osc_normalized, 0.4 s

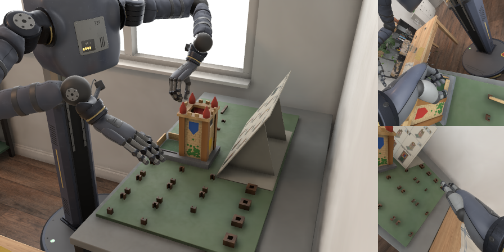R 541 -240 215, 0 1 -100, 86 50 1, 29, tips 56 104 74, 27 143 97, 4 154 102, -17 145 98, -40 123 86. L 333 228 174, 19 -4 -98, 42 91 4, 16, tips 15 -31 124, 21 -62 125, 4 -62 125, -12 -63 122, -28 -65 109. Base. Camera 1214 -785 784, -56 68 -48, 76 65 2

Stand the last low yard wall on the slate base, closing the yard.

[0.000, 0.000, 0.000, 0.000, 0.000, 0.000, 0.38, 0.000, 0.000, 0.000, 0.000, 0.000, 0.000, 0.000, 0.000, 0.000, 0.000, 0.000, 0.000, 0.000, 0.000, 0.000, -0.080, 0.246, -0.156, -0.027, 0.000, -0.450, 0.66, 0.000, 0.000, 0.000, 0.000, 0.000, 0.000, 0.000, 0.000, 0.000, 0.000, 0.000, 0.000, 0.000, 0.000, 0.000, 0.000, 0.000, 0.000]
